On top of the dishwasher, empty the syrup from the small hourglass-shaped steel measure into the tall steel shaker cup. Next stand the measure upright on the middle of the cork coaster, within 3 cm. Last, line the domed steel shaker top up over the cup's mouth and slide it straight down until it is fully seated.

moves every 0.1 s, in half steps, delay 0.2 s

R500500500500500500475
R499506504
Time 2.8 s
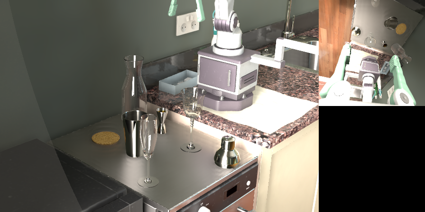C524 R524604659500600500421500562100

R495516509501498503500
R490534518502494507500
R486554527505492510500
R481568536506490513500
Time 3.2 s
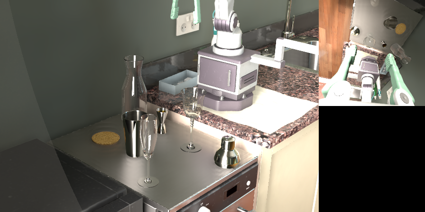C524 R523608661497600500420498560075

R477580543505488515500
R475586548504486514500
R476588549504484514500
R476590549504484514500
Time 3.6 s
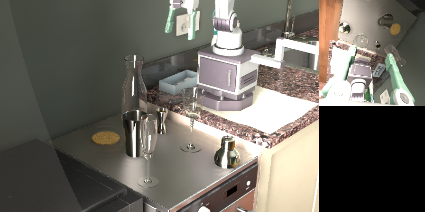C524 R518625669487599503416487552075

R476590549502484513500
R478588550500484511500
R478588550499484508500
R478588550498482506500
